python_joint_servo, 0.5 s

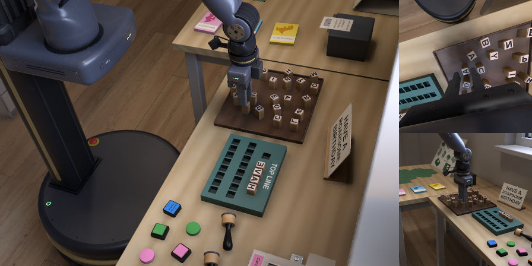R joints -1 58 83 1 39 0, 544 11 59, 1 1 -100, -1 100 1, 28. Torso joints 547. Base. Camera 850 -839 869, -33 62 -72, 92 37 -10
arm.servo_j([-0.019, 1.010, 1.447, 0.011, 0.676, 0.000])
arm.gripper.move(0.028)
torso.move(0.547)
base.move(0.000, 0.000, 0.000)

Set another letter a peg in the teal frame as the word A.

arm.servo_j([-0.019, 1.053, 1.436, 0.011, 0.644, 0.001])
